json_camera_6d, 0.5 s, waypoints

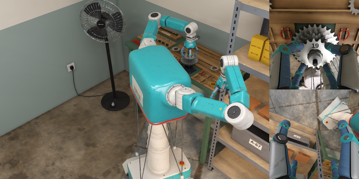R 462 35 1479, 6 77 64, -31 -59 74, 126, tips 0 -73 123, 72 0 123, 0 72 123, -72 0 123. L 395 -249 2041, 7 76 64, 99 0 -10, 63, tips 0 39 123, 39 0 123, 0 -38 123, -40 0 123. Base. Camera 1263, -7 -77 -64
{"right": {"position": [0.462, 0.035, 1.479], "rotation": [-0.948, 0.248, -0.202, -0.313, -0.594, 0.741], "gripper": 0.126, "thumb": [0.000, -0.073, 0.123], "index": [0.072, 0.000, 0.123], "middle": [0.000, 0.072, 0.123], "ring": [-0.072, 0.000, 0.123]}, "left": {"position": [0.395, -0.249, 2.041], "rotation": [0.078, -0.646, 0.759, 0.995, 0.000, -0.103], "gripper": 0.063, "thumb": [0.000, 0.039, 0.123], "index": [0.039, 0.000, 0.123], "middle": [0.000, -0.038, 0.123], "ring": [-0.040, 0.000, 0.123]}, "base": [0.000, 0.000, 0.000]}

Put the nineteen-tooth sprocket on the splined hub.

{"right": {"position": [0.462, 0.035, 1.479], "rotation": [-0.947, 0.249, -0.201, -0.313, -0.594, 0.741], "gripper": 0.126, "thumb": [0.000, -0.073, 0.123], "index": [0.072, 0.000, 0.123], "middle": [0.000, 0.072, 0.123], "ring": [-0.072, 0.000, 0.123]}, "left": {"position": [0.394, -0.244, 2.046], "rotation": [0.078, -0.647, 0.759, 0.995, -0.001, -0.103], "gripper": 0.060, "thumb": [0.000, 0.042, 0.123], "index": [0.040, 0.000, 0.123], "middle": [0.000, -0.040, 0.123], "ring": [-0.040, 0.000, 0.123]}, "base": [0.000, 0.000, 0.000]}
